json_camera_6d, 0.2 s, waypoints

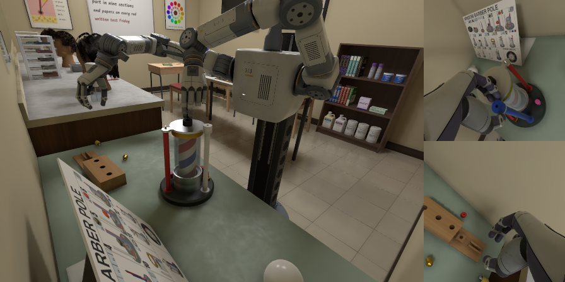R -427 -137 802, -5 90 44, -66 30 -69, 34, tips 15 22 124, 24 71 125, 6 71 125, -10 40 66, -21 39 60. L -75 -94 687, -5 90 43, -8 -44 90, 29, tips 15 -25 124, 24 -68 125, 7 -69 125, -10 -41 66, -22 -39 59. Base. Camera 470, 5 -90 -44
{"right": {"position": [-0.427, -0.137, 0.802], "rotation": [0.750, 0.323, -0.577, -0.659, 0.298, -0.690], "gripper": 0.034, "thumb": [0.015, 0.022, 0.124], "index": [0.024, 0.071, 0.125], "middle": [0.006, 0.071, 0.125], "ring": [-0.010, 0.040, 0.066], "little": [-0.021, 0.039, 0.060]}, "left": {"position": [-0.075, -0.094, 0.687], "rotation": [-0.996, -0.016, -0.092, -0.075, -0.438, 0.896], "gripper": 0.029, "thumb": [0.015, -0.025, 0.124], "index": [0.024, -0.068, 0.125], "middle": [0.007, -0.069, 0.125], "ring": [-0.010, -0.041, 0.066], "little": [-0.022, -0.039, 0.059]}, "base": [0.000, 0.000, 0.000]}

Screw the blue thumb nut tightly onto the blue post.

{"right": {"position": [-0.428, -0.136, 0.801], "rotation": [0.750, 0.322, -0.577, -0.659, 0.299, -0.690], "gripper": 0.034, "thumb": [0.014, 0.023, 0.124], "index": [0.024, 0.071, 0.125], "middle": [0.006, 0.071, 0.125], "ring": [-0.010, 0.040, 0.066], "little": [-0.021, 0.039, 0.060]}, "left": {"position": [-0.075, -0.092, 0.688], "rotation": [-0.867, 0.184, -0.464, -0.497, -0.405, 0.768], "gripper": 0.029, "thumb": [0.015, -0.024, 0.125], "index": [0.024, -0.068, 0.126], "middle": [0.007, -0.069, 0.125], "ring": [-0.010, -0.041, 0.066], "little": [-0.021, -0.039, 0.059]}, "base": [0.000, 0.000, 0.000]}
